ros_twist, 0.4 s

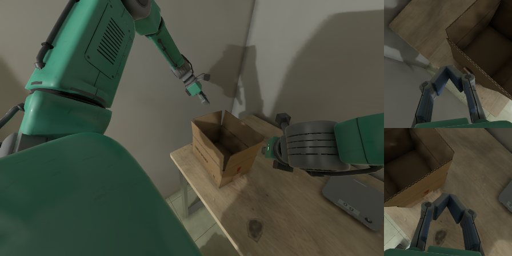R 476 127 1137, 56 31 -77, 49 -87 0, 0. L 571 501 1135, 42 -45 -79, -73 -69 0, 0. Base. Head 49 38. Camera 98 71 1463, 51 60 -61, 76 -65 0

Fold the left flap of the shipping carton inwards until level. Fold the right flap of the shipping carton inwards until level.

right_twist: {linear: {x: 0.077, y: 0.055, z: -0.129}, angular: {x: 0.01, y: 0.00, z: 0.00}}
right_gripper: {position: 0.000}
left_twist: {linear: {x: 0.024, y: -0.054, z: -0.130}, angular: {x: 0.00, y: 0.00, z: 0.00}}
left_gripper: {position: 0.000}
cmd_vel: {linear: {x: 0.000, y: 0.000}, angular: {z: 0.000}}
head: {pan: 0.00, tilt: 0.00}
